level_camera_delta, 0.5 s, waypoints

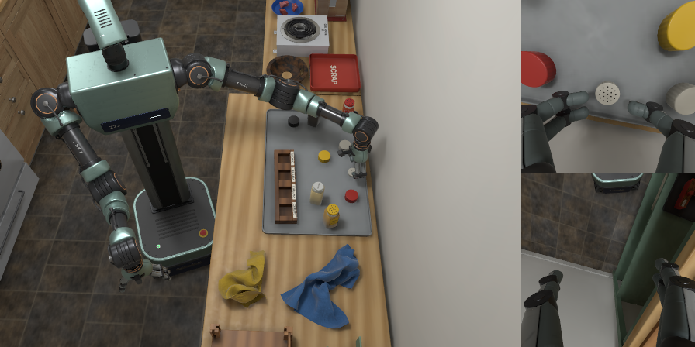R -385 1354 484, 0 100 0, 95 0 31, 126, tips 0 -75 146, 12 74 147, -12 74 147. L 348 1410 958, 0 100 0, -15 0 99, 48, tips 0 33 130, 12 -32 130, -12 -32 131. Base. Camera 2309, -1 83 55, 100 1 0

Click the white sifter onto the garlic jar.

R500500500 L500533499500500500499t500500500i500500500m500500500 B500500500
